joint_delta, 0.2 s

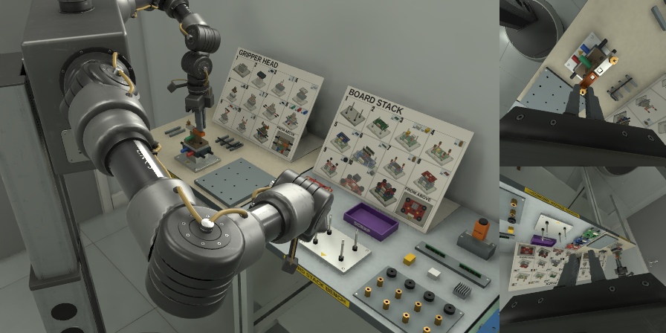R joints 53 80 -71 123 -42 12 54, 400 -310 1107, 19 68 -71, -97 26 -1, 21. L joints 87 58 -120 129 -65 -21 122, 344 358 1008, 0 0 -100, 58 82 0, 11. Torso joints 932. Base. Camera 97 -1057 1774, 23 81 -54, 96 -29 -1

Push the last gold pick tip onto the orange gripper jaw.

R500499500500499500501500 L491502500496508491492489 B500500500
